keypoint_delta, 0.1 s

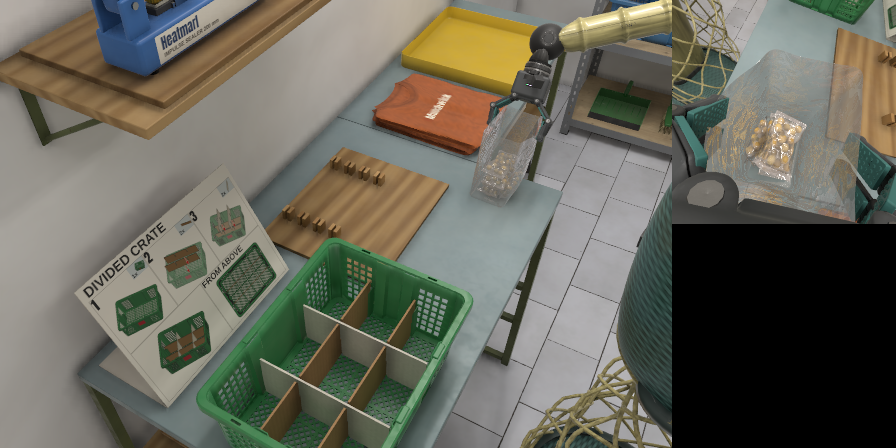R 423 955 1286, -33 77 -55, -86 -1 50, 112. Camera 1134, -1 70 71, 100 2 0

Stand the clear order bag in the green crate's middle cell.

R496500493500501500500500500
